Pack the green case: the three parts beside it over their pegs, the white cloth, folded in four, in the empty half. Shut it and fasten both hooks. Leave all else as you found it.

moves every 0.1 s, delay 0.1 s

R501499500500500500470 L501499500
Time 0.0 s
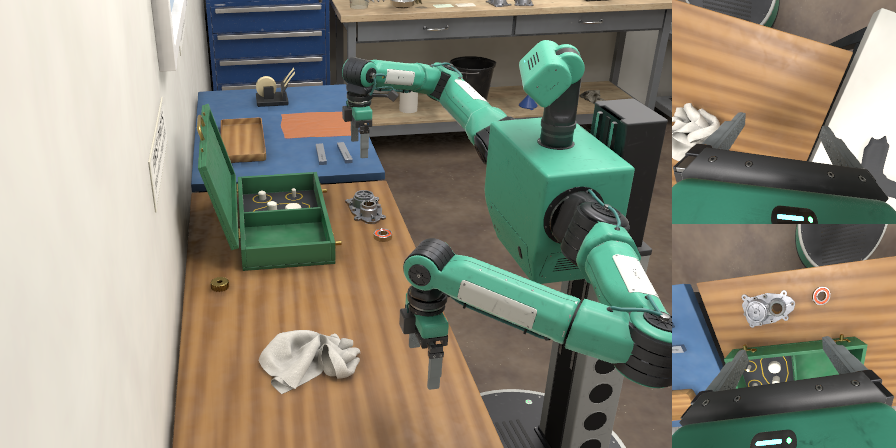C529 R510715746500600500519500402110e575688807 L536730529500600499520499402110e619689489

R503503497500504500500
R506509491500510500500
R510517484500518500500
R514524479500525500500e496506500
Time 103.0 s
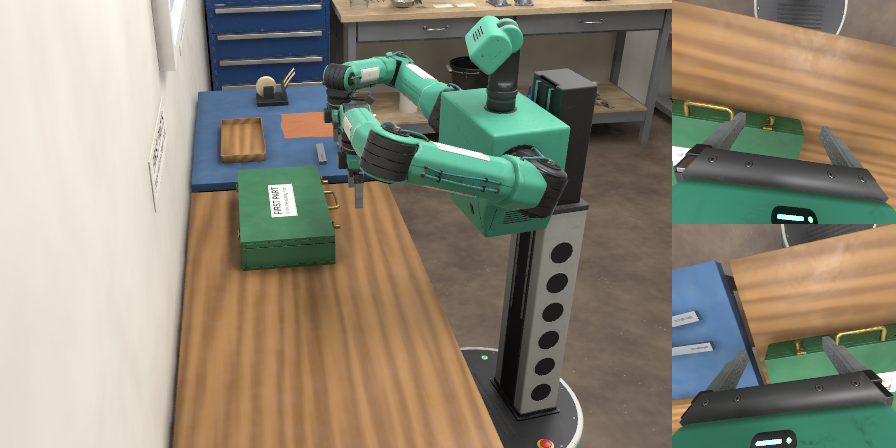C529 R496729780500600500513500401110e544693857 L508728699500600500514500401109e524660608

done
